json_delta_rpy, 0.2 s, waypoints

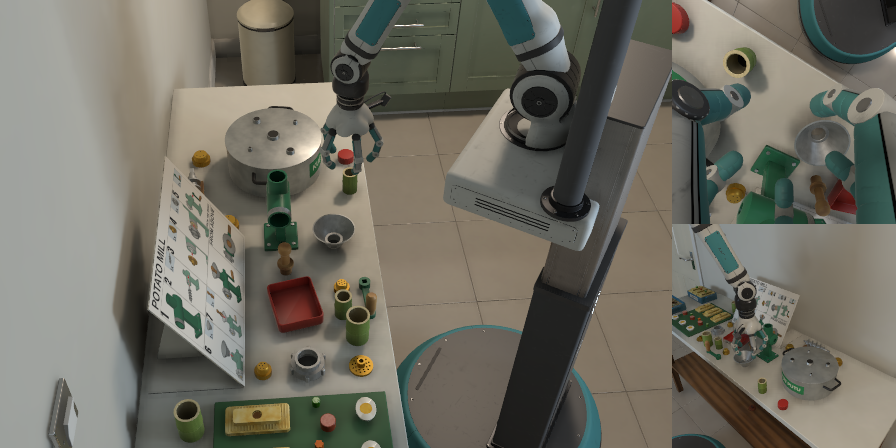R 453 56 182, 0 0 -100, -17 99 0, 84, tips 0 -56 147, 45 -14 147, 27 38 147, -27 38 147, -44 -14 147. Base. Camera -203 1312 1380, 34 -62 -71, -87 -49 1

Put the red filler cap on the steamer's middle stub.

{"arm": {"position": {"x": 9.2, "y": -29.9, "z": -19.9}, "rotation": {"roll": 0.2, "pitch": -0.4, "yaw": 1.5}, "grip": 0.46, "thumb": {"thumb_x": 0.0, "thumb_y": 9.0, "thumb_z": 0.0}, "index": {"index_x": -6.0, "index_y": 2.0, "index_z": 0.0}, "middle": {"middle_x": -3.0, "middle_y": -5.0, "middle_z": 0.0}, "ring": {"ring_x": 3.0, "ring_y": -5.0, "ring_z": 0.0}, "little": {"little_x": 6.0, "little_y": 2.0, "little_z": 0.0}}}
